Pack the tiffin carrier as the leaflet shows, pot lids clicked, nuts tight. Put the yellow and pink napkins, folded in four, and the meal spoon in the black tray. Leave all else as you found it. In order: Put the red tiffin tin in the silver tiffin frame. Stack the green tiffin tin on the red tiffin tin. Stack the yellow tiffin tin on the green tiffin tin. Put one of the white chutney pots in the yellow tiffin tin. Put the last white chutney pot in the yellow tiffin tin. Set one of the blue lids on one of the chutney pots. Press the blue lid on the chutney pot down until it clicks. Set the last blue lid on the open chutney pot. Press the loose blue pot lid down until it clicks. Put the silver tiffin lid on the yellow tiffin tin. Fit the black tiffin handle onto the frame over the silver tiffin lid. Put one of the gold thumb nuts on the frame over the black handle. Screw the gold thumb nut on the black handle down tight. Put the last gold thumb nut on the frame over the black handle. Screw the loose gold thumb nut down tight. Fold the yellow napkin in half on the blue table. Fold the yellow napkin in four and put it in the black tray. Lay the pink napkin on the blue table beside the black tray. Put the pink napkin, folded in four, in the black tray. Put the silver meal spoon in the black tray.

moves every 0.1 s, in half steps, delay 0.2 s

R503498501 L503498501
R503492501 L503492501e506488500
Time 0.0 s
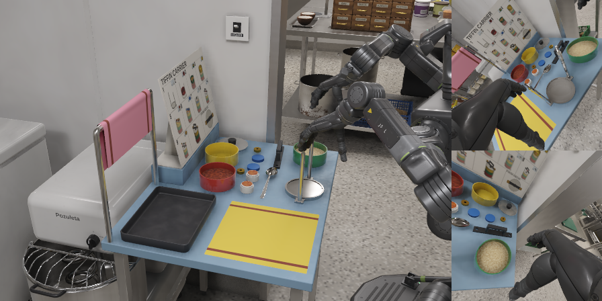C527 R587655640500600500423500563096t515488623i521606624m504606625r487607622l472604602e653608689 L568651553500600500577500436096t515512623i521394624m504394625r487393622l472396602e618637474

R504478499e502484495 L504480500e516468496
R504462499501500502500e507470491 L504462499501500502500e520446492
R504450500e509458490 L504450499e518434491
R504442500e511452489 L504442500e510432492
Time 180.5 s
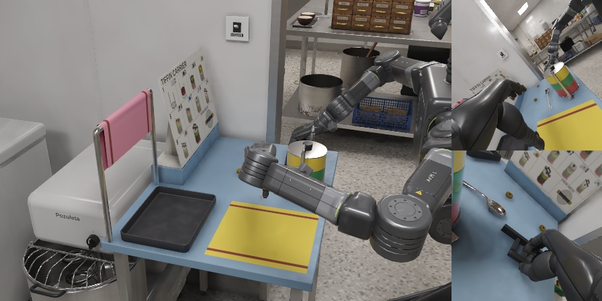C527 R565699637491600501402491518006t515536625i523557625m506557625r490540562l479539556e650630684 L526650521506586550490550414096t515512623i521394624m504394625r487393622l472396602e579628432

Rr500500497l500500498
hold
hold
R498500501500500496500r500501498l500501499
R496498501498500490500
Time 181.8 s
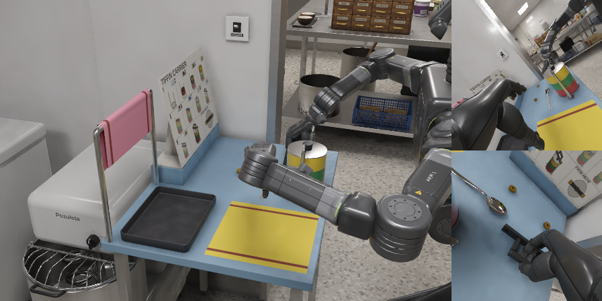C527 R564696638515599497403515518006t515535624i523557625m506557625r490542556l478541551e641626683 L525650521506587550490550414096t515512623i521394624m504394625r487393622l472396602e579628432

R494490500496500480500
R492492501496500480500
R493494503496500480500
R493492503496500480500
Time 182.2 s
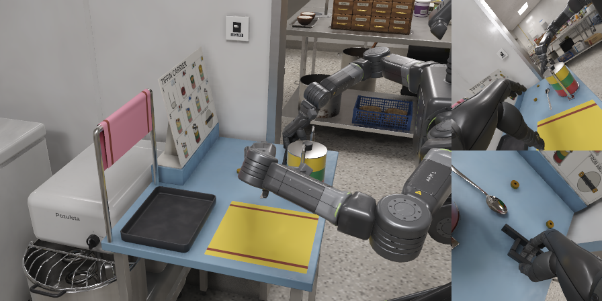C527 R563695638529596494406529517006t515535624i523557625m506557625r490543556l478542551e635625681 L525650521506587550490550414096t515512623i521394624m504394625r487393622l472396602e579628432

R494492502497500482500e468486489
R494494502498500484500e472490490
R496496501499500487500
R498496501499500492500
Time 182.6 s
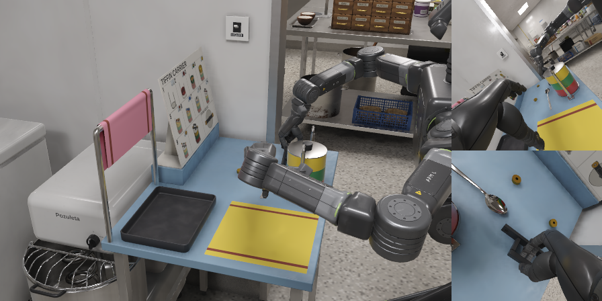C527 R561693638542590492411543516006t515535624i523557625m506557625r490543556l478542551e629623679 L525651521506587550490550414096t515512623i521394624m504394625r487393622l472396602e579629432

hold
hold
R502498499500500500500
hold
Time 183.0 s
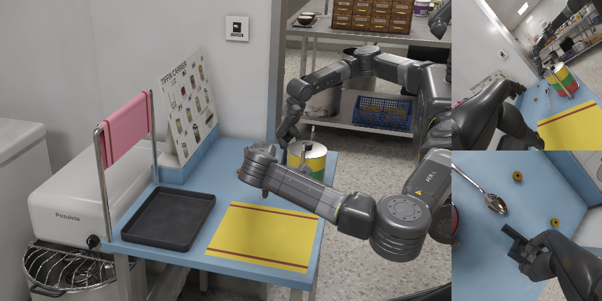C527 R561693638547588491413548516006t515535624i523557625m506557625r490543556l478542551e627623678 L525651521506587550490550414096t515512623i521394624m504394625r487393622l472396602e579628432

hold
R500498500500500496500
R498498501498500490500
R494496502496500484500
R493494503496500480500
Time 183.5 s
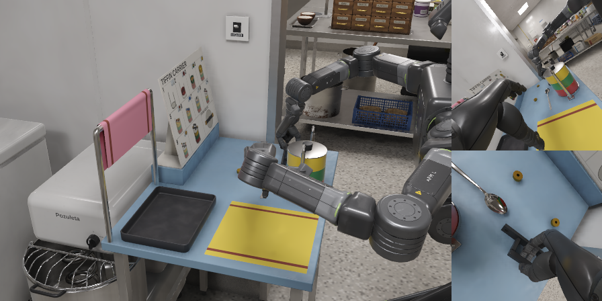C527 R561693638550586491415551516006t515535624i523557625m506557625r490543556l478542551e625623677 L525650521506587550490550414096t515512623i521394624m504394625r487393622l472396602e579628432

R492494501496500478500t501522491
R492494501496500478500
R493496503496500480500
R491496504496500480500
